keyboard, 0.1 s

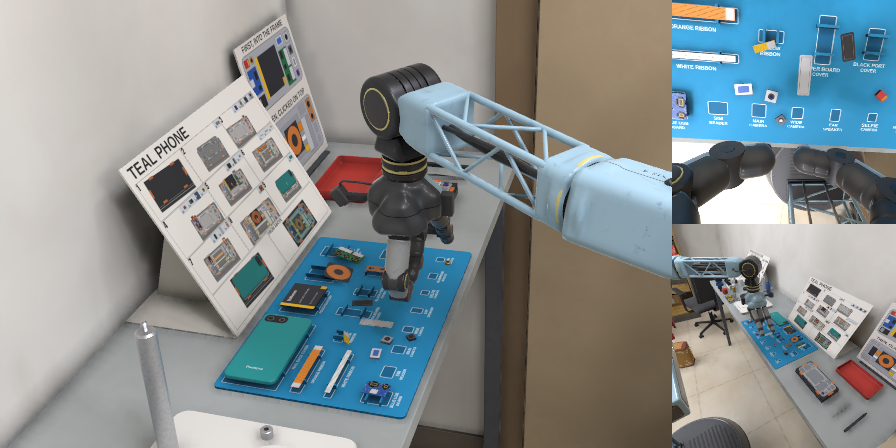R 56 669 1085, 0 100 3, 30 -3 95, 14, tips 0 -19 158, 30 119 162, 0 17 160, -30 125 157. Camera 759, -3 46 89, 100 7 0

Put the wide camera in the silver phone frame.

> f5 q4 x1
